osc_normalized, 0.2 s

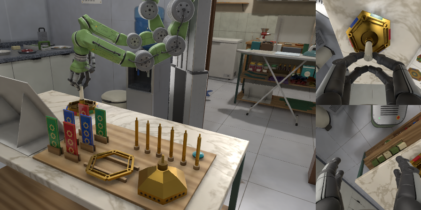R 451 -285 1001, 0 0 -100, 0 100 0, 126, tips 18 -74 147, 18 74 147, -18 74 147, -18 -74 147. L 564 31 951, 11 -22 -97, 84 54 -3, 13, tips 18 14 145, 18 -15 146, -18 -5 142, -18 6 142. Base. Camera 716 1288 1315, -41 -84 -35, -90 43 3

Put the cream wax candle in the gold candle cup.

[0.000, 0.000, 0.000, 0.000, 0.000, 0.000, -1.00, 0.000, 0.000, 0.000, 0.000, 0.000, 0.000, 0.000, 0.000, 0.000, 0.000, 0.000, 0.000, 0.002, 0.002, -0.045, 0.000, 0.000, 0.000, 1.00, 0.000, 0.000, 0.000, 0.000, 0.000, 0.000, 0.000, 0.000, 0.000, 0.000, 0.000, 0.000, 0.000, 0.000, 0.000]
